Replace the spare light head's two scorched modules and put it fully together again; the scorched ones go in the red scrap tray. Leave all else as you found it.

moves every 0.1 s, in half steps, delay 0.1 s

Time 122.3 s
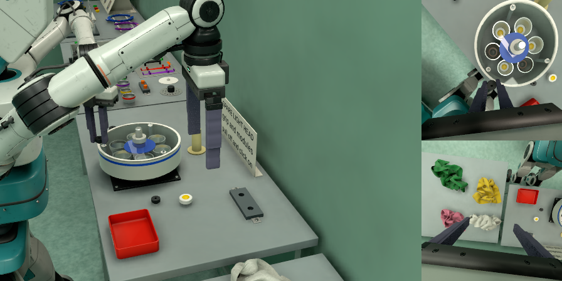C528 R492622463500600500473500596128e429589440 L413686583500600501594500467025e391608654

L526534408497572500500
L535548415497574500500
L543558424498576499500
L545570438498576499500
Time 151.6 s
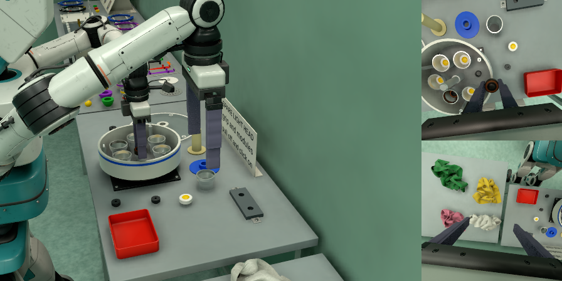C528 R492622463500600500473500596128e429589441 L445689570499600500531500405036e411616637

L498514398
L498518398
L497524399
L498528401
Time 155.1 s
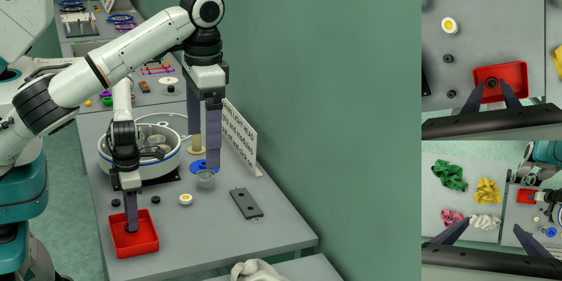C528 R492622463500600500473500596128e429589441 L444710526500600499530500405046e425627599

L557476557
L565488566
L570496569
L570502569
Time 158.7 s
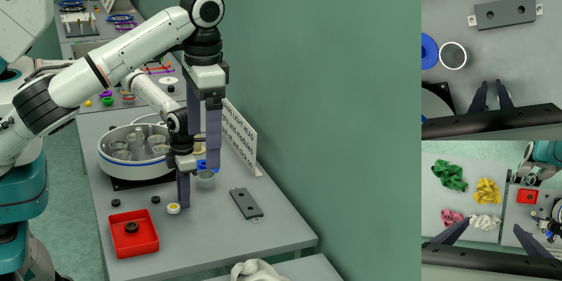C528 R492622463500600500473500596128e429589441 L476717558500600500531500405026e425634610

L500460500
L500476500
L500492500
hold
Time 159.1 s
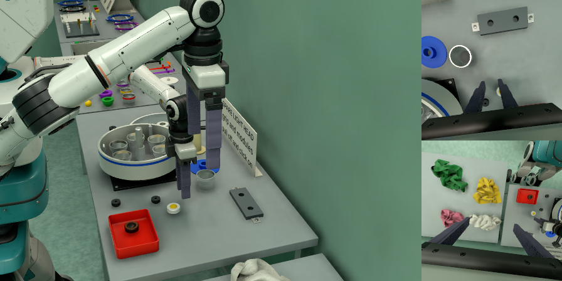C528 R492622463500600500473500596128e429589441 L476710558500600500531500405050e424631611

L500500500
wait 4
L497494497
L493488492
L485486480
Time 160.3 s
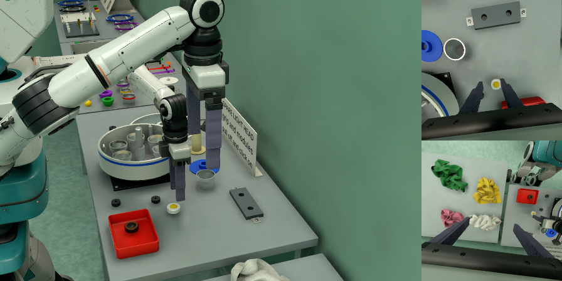C528 R492622463500600500473500596128e429589441 L471708550500600500531500405050e425630608

L490512490
L497508495
hold
hold
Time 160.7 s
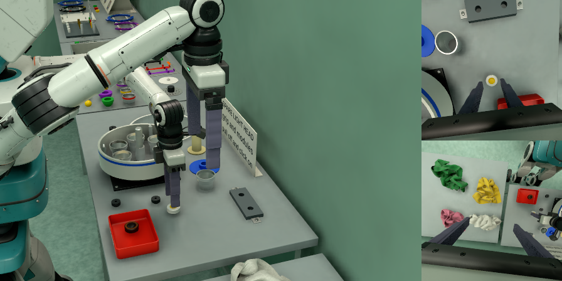C528 R492622463500600500473500596128e429588440 L469710548500600500531500405050e425629607

hold
L502506501
L502516501
L500524500
L500528500
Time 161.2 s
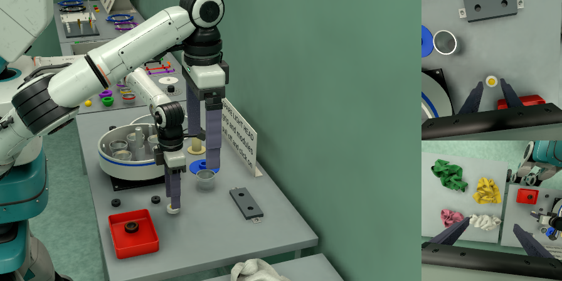C528 R492622463500600500473500596128e429588440 L469712548500600500531500405050e425631607

L500528500
L502526501
L500520500
L500512500
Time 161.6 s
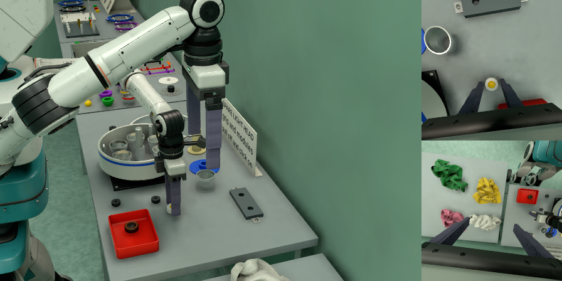C528 R492622463500600500473500596128e429588440 L469718548500600500531500405050e425634606

L500506500
hold
hold
L500498500500500500476
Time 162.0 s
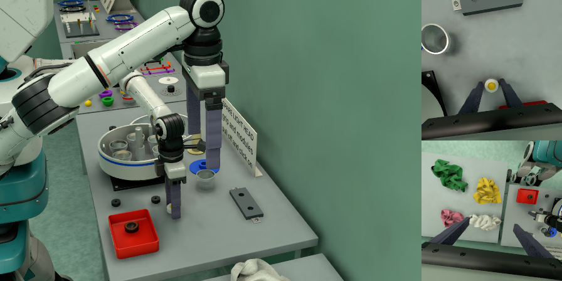C528 R492622463500600500473500596128e429588440 L469719548500600500531500405050e425635606

L500500500
hold
hold
hold
hold
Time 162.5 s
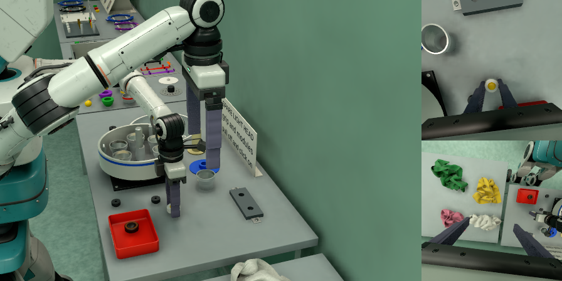C528 R492622463500600500473500596128e429588440 L469720548500600500531500405036e425635606

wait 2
L500490500
L500476500
L499454504
L493434512
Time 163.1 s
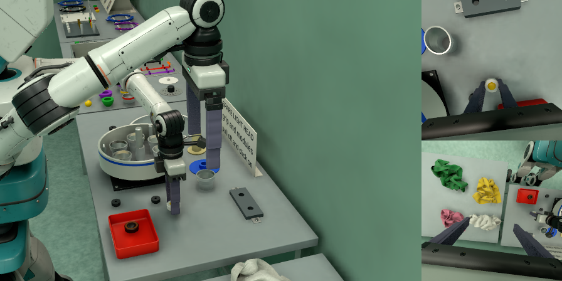C528 R492622463500600500473500596128e429588440 L469714548500600500531500405036e425632607

L484418526
L474412541
L465420559
L456434573
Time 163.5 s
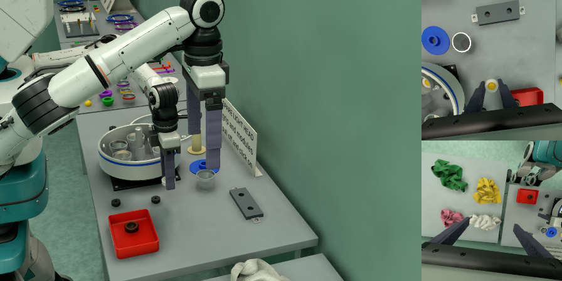C528 R492622463500600500473500596128e429588440 L464696557501600500531500405036e421621619

L452452582
L447468588
L446484592
L447496591
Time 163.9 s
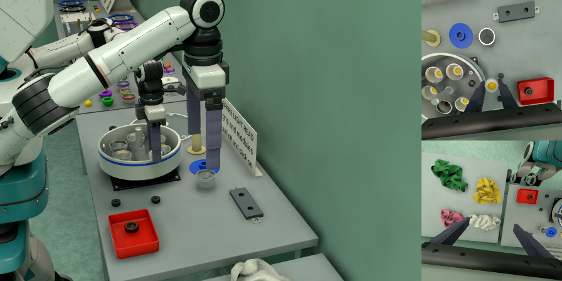C528 R492622463500600500473500596128e429589440 L453688576501600499531499405036e410616638

L453512577
L464526561
L479542535
L493550512
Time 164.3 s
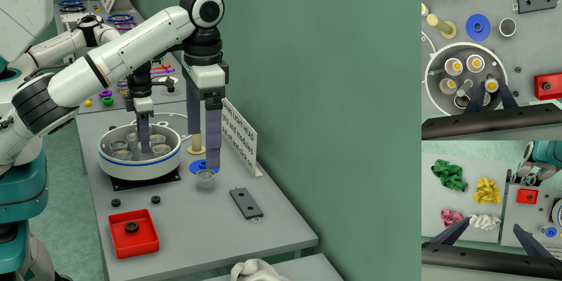C528 R492622463500600500473500596128e429589440 L445693589500600499531499405036e401619650

L499540502e504512498
L500526500
L500512500
L500506500
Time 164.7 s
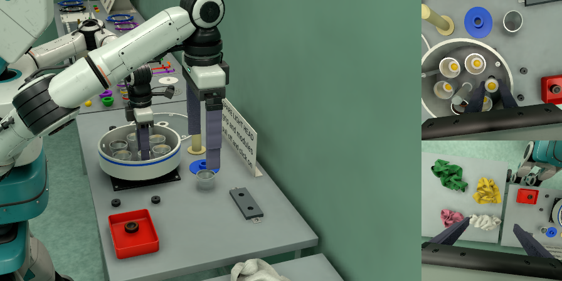C528 R492622463500600500473500596128e429589441 L445700590500600500531500405036e402622650

hold
L500502500
hold
hold
hold
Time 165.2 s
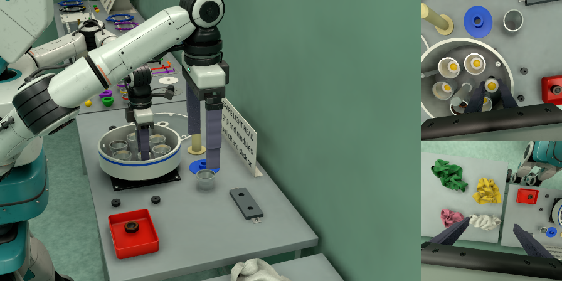C528 R492622463500600500473500596128e429589441 L445700590500600500531500405036e402622650

L500508500
L502516501
L502524501
L500526500
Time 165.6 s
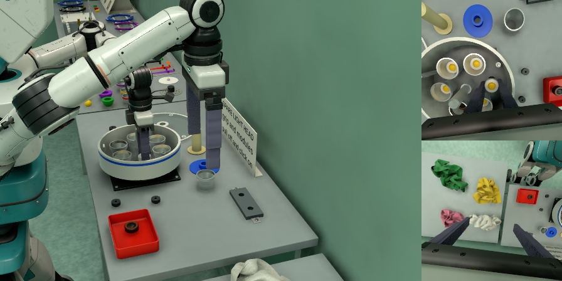C528 R492622463500600500473500596128e429589441 L445703590499600500531500405036e402624650

L500524500
L500520500501500498500
L500518500
L500516500
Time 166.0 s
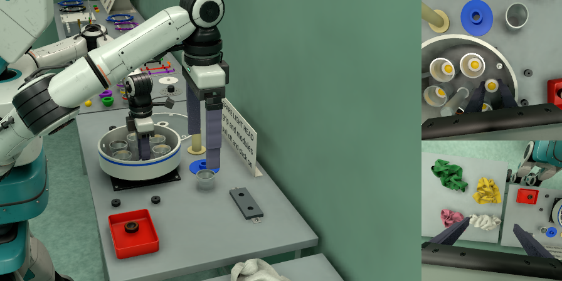C528 R492622463500600500473500596128e429589441 L445708590500600500531500405036e403626650

L500518500
L500524500
L500530500
L500532500
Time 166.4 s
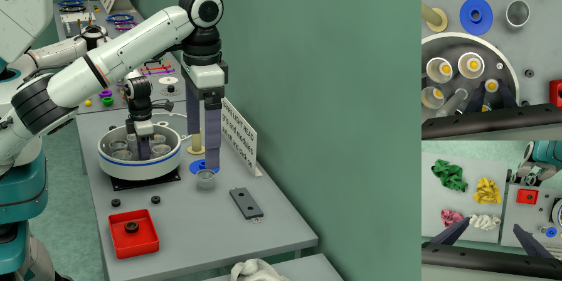C528 R492622463500600500473500596128e429589440 L445709590501600501531500405036e403627650

L500532500
L500530500
L500520500
L500510500
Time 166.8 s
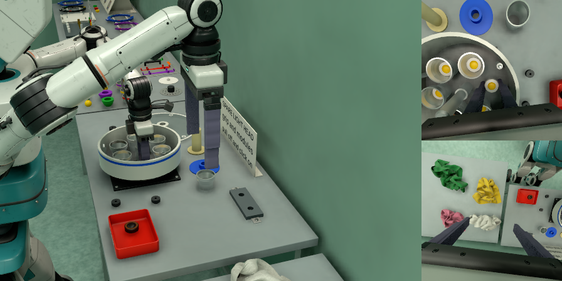C528 R492622463500600500473500596128e429589440 L445709590501600501531500405036e403627650

L500502500
L500496500
L501494498
hold
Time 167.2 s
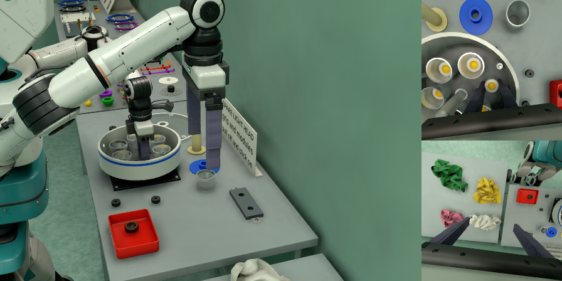C528 R492622463500600500473500596128e429589441 L445709590500600501531501405036e403627650

hold
hold
L500500500
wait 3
L500500500500500500514
hold
hold
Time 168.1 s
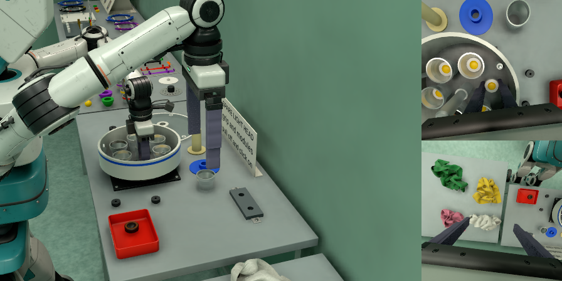C528 R492622463500600500473500596128e429589441 L445709590500600501531501405036e403627650

hold
hold
hold
hold
L500490500
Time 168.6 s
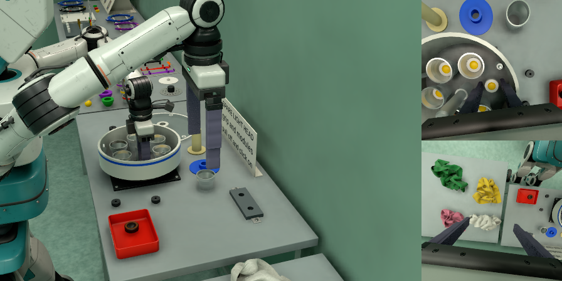C528 R492622463500600500473500596128e429589441 L445709590500600501531500405050e403627650

L500476500
L500456500
L500440500
L503432500
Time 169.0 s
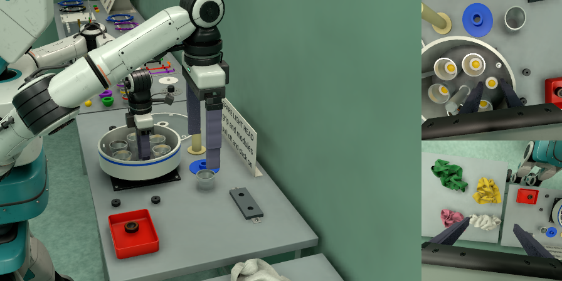C528 R492622463500600500473500596128e429589441 L445700590500600500531500405050e402623650

L506432499500500500518
L531444494
L563458489
L587478485
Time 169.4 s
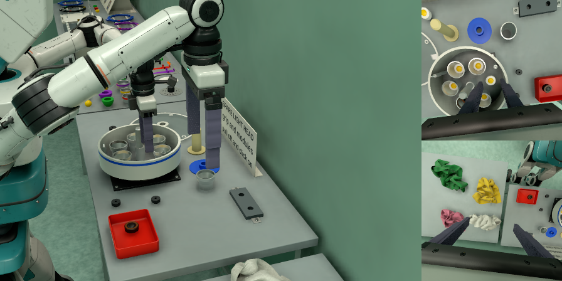C528 R492622463500600500473500596128e429589441 L452688588500600500531500405050e405618646

L602492482
L608506482
L609518480
L605532482
